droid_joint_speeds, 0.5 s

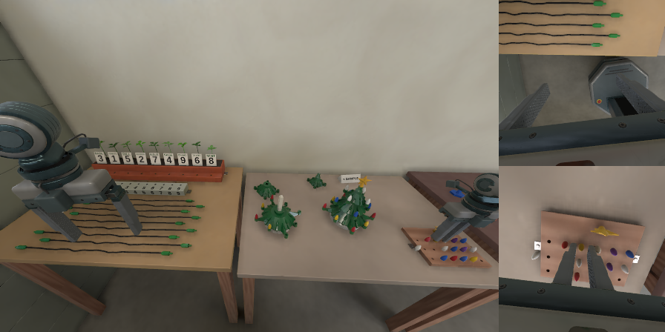R joints 104 90 -120 77 94 -75 -4, 409 -775 788, -1 1 -100, -16 -99 -1, 22. L joints 137 59 -124 133 112 -81 66, 416 300 1014, 0 0 -100, 0 -100 0, 128. Torso joints 630. Base. Camera 141 -13 1372, 81 -10 -58, -12 -99 0

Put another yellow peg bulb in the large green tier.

[-0.03, -0.01, -0.01, 0.00, 0.01, 0.03, 0.00, 0.83, 0.00, 0.00, 0.00, 0.00, 0.00, 0.00, 0.00, 0.00, 0.000, 0.000, 0.000, 0.000]
